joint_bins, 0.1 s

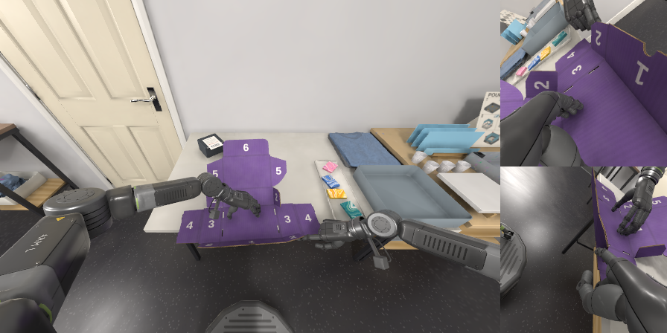R joints 49 74 -81 110 97 -37 -52, 335 -271 785, 0 -2 -100, 30 95 -2, 0, tips 32 78 95, 27 143 97, 5 40 64, -10 38 59, -22 37 54. L joints 69 31 -94 86 95 -41 -39, 452 27 796, 1 -2 -100, -11 99 -2, 96, tips 16 9 123, 21 -106 124, 4 -106 125, -13 -107 122, -28 -105 102. Torso joints 311. Base. Head 0 41. Camera 88 -1 1408, 73 0 -68, 0 -100 0

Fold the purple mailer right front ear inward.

135 122 130 126 124 115 134 1 128 128 128 128 128 128 128 128 128 128 128 128 128 128 128 128 128 128 128 128 128 128 255 128 128 128 128 128 128 128 128 128 128 128 128 128 128 128 128 128 128 128 128 128
